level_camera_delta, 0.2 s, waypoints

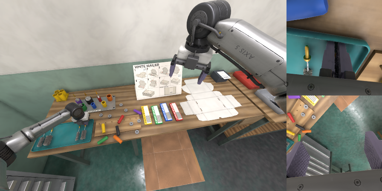R 161 250 313, 0 100 0, 91 0 -42, 94. L -426 718 347, 0 100 0, 99 0 17, 4. Camera 741, 0 76 65, 100 0 0

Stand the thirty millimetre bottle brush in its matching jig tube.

R500500500500501500500 L500483500501499500496
